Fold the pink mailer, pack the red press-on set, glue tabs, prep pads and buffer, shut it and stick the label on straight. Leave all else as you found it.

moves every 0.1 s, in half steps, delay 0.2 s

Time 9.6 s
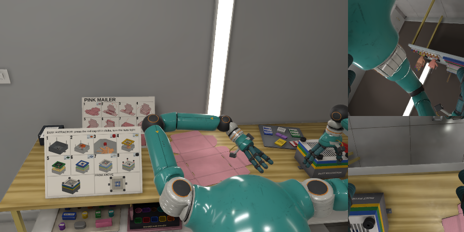C529 R662682482499600500401499489126t500425646i512574647m488574647e701650425 L595668462572531438542552575126t500575645i512426647m488426647e477648489

L525464566414440514500e472504489
L531476575424440515500e490496493
L532492576432440518500e499490496
L525508577435442521500
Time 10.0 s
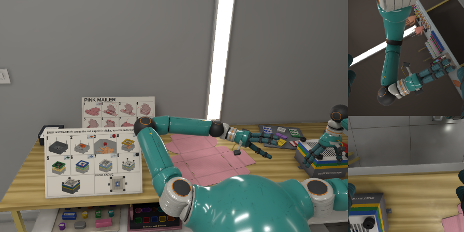C529 R662682482499600500401499489126t500425646i512574647m488574647e701650425 L600658473591508460511590542126t500575645i512426647m488426647e472648487

L511524575438442523500
L498542571441442526500
L485556561442444528500e504484496
L471566550445444530500e503490497
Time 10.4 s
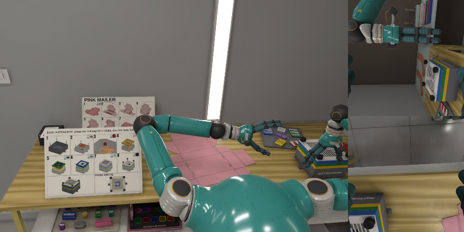C529 R662682482499600500401499489126t500425646i512574647m488574647e701650425 L605661492599516503485598486126t500575645i512426647m488426647e473643486

L458574537448446533500e503490497
L448578525451448533500e504486496
L439578514454450536500e506482494
L431574502458452537500e506482494
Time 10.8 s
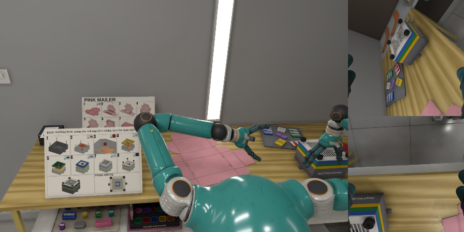C529 R662682482499600500401499488126t500425646i512574647m488574647e701650425 L597677503585544529479578441126t500575645i512426647m488426647e473641485

L426568492464454537500e506480494
L423562484467458537500e507484496
L422554477469462537500e506488497
L423544473474466536500e504486496
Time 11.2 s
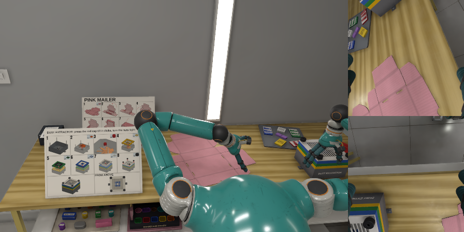C529 R662682482499600500401499488126t500425646i512574647m488574647e701650425 L581693503556574537488551415126t500575645i512426647m488426647e474638484

L426534470478470534500e504486496
L432526470481474531500e506490497
L439520471483476528500e506490497
L443514472488480527500e506490497
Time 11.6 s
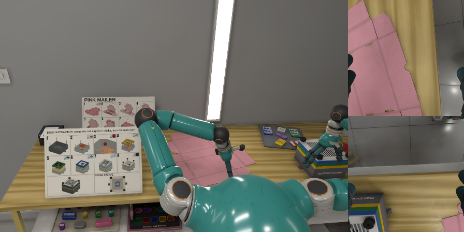C529 R662682482499600500401499488126t500425646i512574647m488574647e701650425 L566702497530590532498534406126t500575645i512426647m488426647e474636483

L452510475489484523500e504494499
L462506479490486519500e506496500
L470504485495490514500
L480502489496494510500
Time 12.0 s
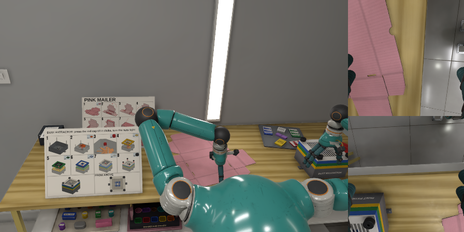C529 R662682482499600500401499489126t500425646i512574647m488574647e701650425 L551706491505597525508524403126t500575645i512426647m488426647e475634482

L489500494497496506500
L496500499
hold
hold
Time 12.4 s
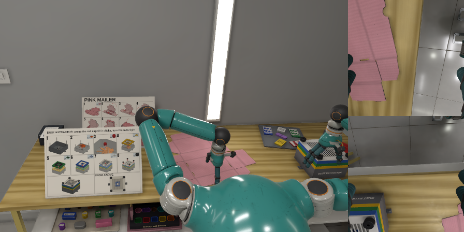C529 R662682482499600500401499489126t500425646i512574647m488574647e701650425 L547706489498597522511522403126t500575645i512426647m488426647e475634482

hold
R497500500
R494502500500498503500
R492504500499496507500
R489506500499496510500
R484508502499496513500
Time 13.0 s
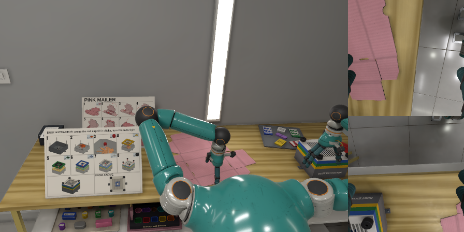C529 R661682482498600500401498488126t500425646i512574647m488574647e701650425 L547706489498597522511522403126t500575645i512426647m488426647e475634482

R482508502497494514500e503510503
R479508502499492516500e504516504
R475508503500492520500e504516501
R470510502497492523500e504516501
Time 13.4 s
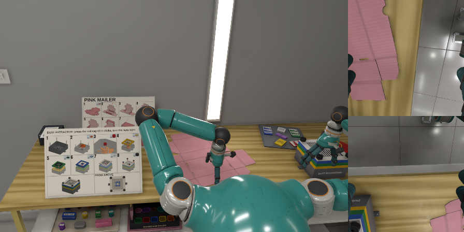C529 R657684482488599498402488483126t500425646i512574647m488574647e702651425 L547706489498597522511522403126t500575645i512426647m488426647e475634482

R466508503497492525500e504516501
R463506503499492527500e504518501
R460504503500490528500e504518501
R458502506500490531500e504518504
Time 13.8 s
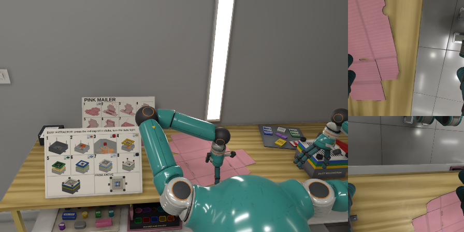C529 R649685483468595496408468477126t500425646i512574647m488574647e703656426 L547706489498597522511522403126t500575645i512426647m488426647e475634482

R455498506500490537500e504522504
R453494508502492538500e504524504
R453492510501492540500e504526507
R452486512502494541500e503524508
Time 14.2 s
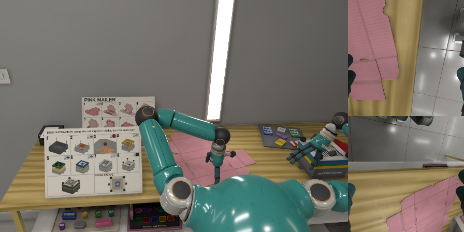C529 R639685484446584493421446470126t500425646i512574647m488574647e704660427 L547706489498597522511522403126t500575645i512426647m488426647e475634482

R451482516502496544500e503524508
R452476518502496544500e503526511
R456472522502498544500e503530514
R458468526502502547500e502532516
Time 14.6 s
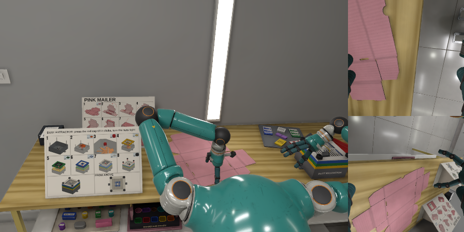C529 R629681487425565491440427467126t500425646i512574647m488574647e704664428 L547706489498597522511522403126t500575645i512426647m488426647e475634482

R461466532501504548500e502532516
R465464536501506548500e500528517
R469462543501508545500e500528520
R474462547499512544500e497528525
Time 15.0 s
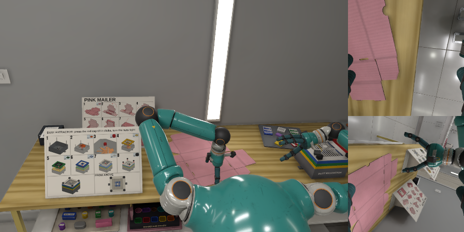C529 R619673493407535492469411466126t500425646i512574647m488574647e704671432 L547706489498597522511522403126t500575645i512426647m488426647e475634482

R478464554496514544500e499528524
R484468560493516544500e496528527 Le500500500
R488472567492520540500e495526526
R491478572489522537500e493524530
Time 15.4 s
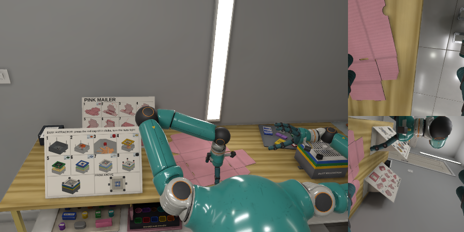C529 R614663507400498502501404471126t500425646i512574647m488574647e704678439 L547706489498597522511522403126t500575645i512426647m488426647e475634482

R492488576486524534500
R494494584485526530500
R494488586486528528500e489520537
R494478586489532528500e486518540
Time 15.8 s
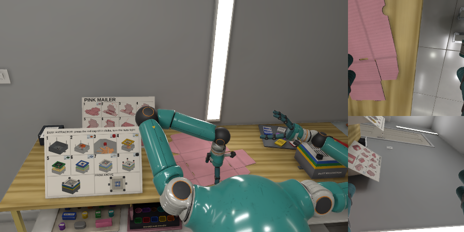C529 R612659521404476518520405477126t500425646i512574647m488574647e702682444 L547706489498597522511522403126t500575645i512426647m488426647e475634482

R490466582492536526500e486522537
R484460574492536520500e484524540
R475466565489532511500e479522547
R464478557484524504500e478522548
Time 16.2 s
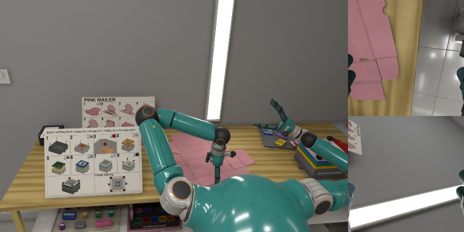C529 R610652543420460544534409478126t500425646i512574647m488574647e698687456 L547706489498597522511522403126t500575645i512426647m488426647e475633482

R453492546482518496500e474514553
R442504536477512489500e471508553
R441516532470508482500e471504553
R448526528464502479500e470500548
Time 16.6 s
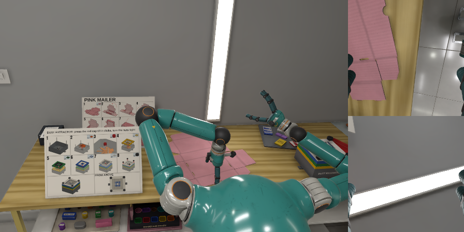C529 R600650554427468560530405487126t500425646i512574647m488574647e693690467 L547706489498597522511522403126t500575645i512426647m488426647e475634482

R456534522462498476500e469494546
R458542512460492472500e472488543
R456550502461488468500e471484544
R453558494470482459500e467478546
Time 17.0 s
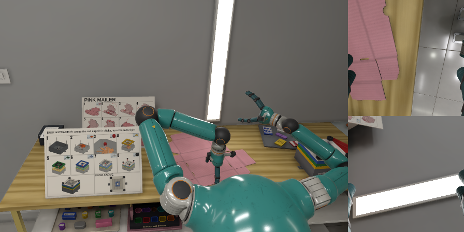C529 R590656558423495564515402510126t500425646i512574647m488574647e688690475 L547706489498597522511522403126t500575645i512426647m488426647e475633482

R452570489480476452500e464474546
R455576489489474448500e464468543
R463578492498474445500e462464541
R474572492501472445500e464462537
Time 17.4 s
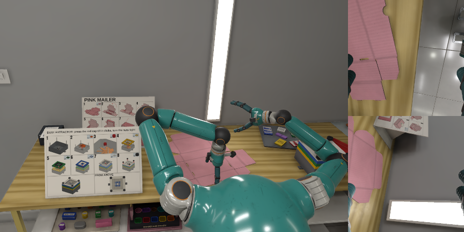C529 R577673556420536547475407528126t500425646i512574647m488574647e679684487 L547706489498597522511522403126t500575645i512426647m488426647e475634482

R484566490501470448500e465460533
R491558489501470450500e465458530
R500550486499470452500e465458527
R507542484501470453500e471460522
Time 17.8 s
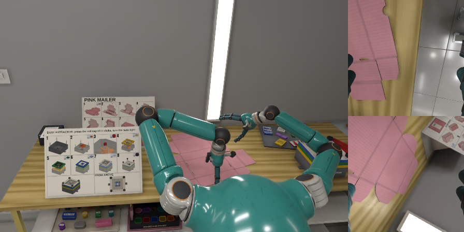C529 R573687554429563533440422519126t500425646i512574647m488574647e673678493 L547706489498597522511522403126t500575645i512426647m488426647e475633482

R514534486501472456500e471458519
R520528486498472459500e471456516
R522518488497472463500e473458513
R527518490495474465500e475464512
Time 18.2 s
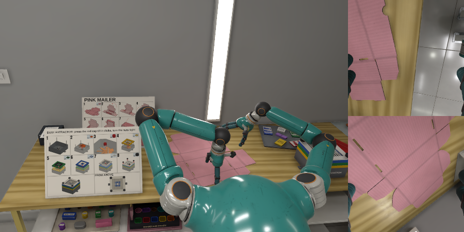C529 R576697550451585519413451499126t500425646i512574647m488574647e665666498 L547706489498597522511523403126t500575645i512426647m488426647e475633482

R528512488497476466500e477464509 Le499500499
R530500490497478469500e477462506
R530500490494482472500e479466505
R528496491495482476500e484470502
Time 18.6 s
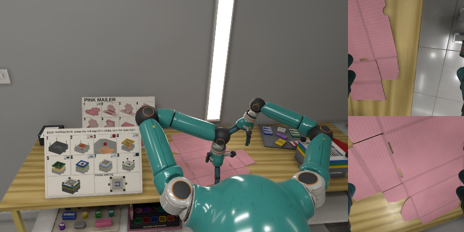C529 R582700548469595510405471485126t500425646i512574647m488574647e661660500 L547706489498597522511522403126t500575645i512426647m488426647e475633482

R528496494495484479500e484472502
R525492494495486479500e487474499
R523492494496488482500e486478500
R520490494496490484500e490480499
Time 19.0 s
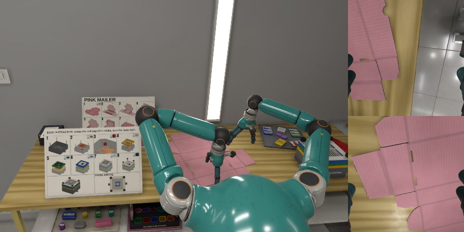C529 R589699546488599504405489472126t500425646i512574647m488574647e657652500 L547706489498597522511522403126t500575645i512426647m488426647e475634482

R518492496496492487500e494484497
R517492497496494490500e493486499
R513496498497496492500e496492499
R507496498499496496500e494490500
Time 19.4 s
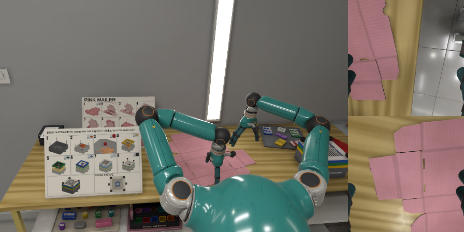C529 R594697545497600500406498466126t500425646i512574647m488574647e655649500 L547706489498597522511522403126t500575645i512426647m488426647e475634482

R504498499500498497500e499494499
hold
R500500500500500500500
hold
